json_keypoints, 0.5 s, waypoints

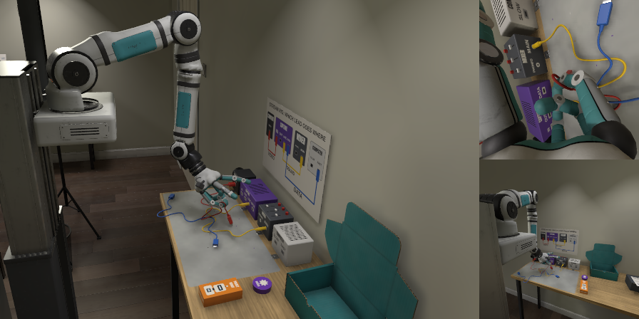R 518 -16 89, 53 -41 -74, -11 83 -54, 84, tips 0 -124 124, 3 -5 137, -12 -17 93, -5 2 138, -111 -36 130. Base. Camera 178 -1149 745, 30 88 -37, 95 -30 5
{"arm": {"points": [453.6, 33.2, 177.6, 523.5, -59.1, 116.8, 511.7, 27.8, 60.6], "thumb": [0.0, -123.9, 123.6], "index": [2.6, -4.6, 137.4], "middle": [-12.0, -16.7, 93.3], "ring": [-5.4, 1.8, 138.0], "little": [-111.0, -36.1, 129.6]}, "base": [0.0, 0.0, 0.000]}

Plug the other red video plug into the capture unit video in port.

{"arm": {"points": [458.4, 30.4, 170.7, 516.9, -70.3, 110.1, 514.6, 19.2, 52.6], "thumb": [0.0, -125.2, 123.3], "index": [-9.4, 3.4, 125.8], "middle": [-12.0, -16.7, 93.4], "ring": [5.7, -7.7, 126.7], "little": [-111.7, -36.4, 128.9]}, "base": [0.1, 0.0, 0.000]}
